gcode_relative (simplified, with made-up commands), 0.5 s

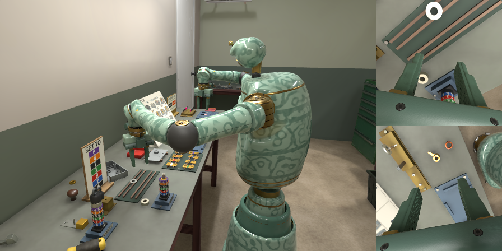R 395 -397 200, 0 0 -100, -97 26 0, 50. L 528 288 123, -2 -1 -100, -77 -64 2, 44. Base. Camera 134 1109 558, 22 -93 -30, -97 -23 0

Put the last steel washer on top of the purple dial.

T2 G91 G1 X42.4 Y-22.2 Z-56.6 A-0.1 B-0.4 C-34.3 S43.9
